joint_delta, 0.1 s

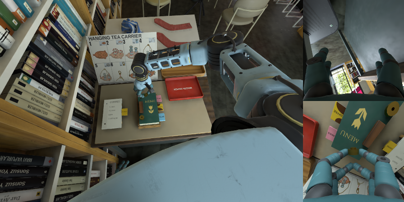R joints 74 36 -104 84 77 -66 -46, 497 -179 914, 2 -2 -100, -15 99 -3, 19, tips 19 -18 130, 19 18 131, -19 5 127, -19 -7 127. L joints -21 -1 4 52 -103 49 -86, 184 86 649, 24 -71 -66, 88 -12 46, 112, tips 19 66 131, 19 -66 131, -19 -66 131, -19 66 131. Torso joints 847. Base. Head -27 60. Camera 113 -31 1530, 44 -23 -87, -46 -89 0

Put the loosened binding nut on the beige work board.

R480672447808206572751486t500515495i500476489m500488494r500512494 L500500500501499499501500 B500500500 E500499
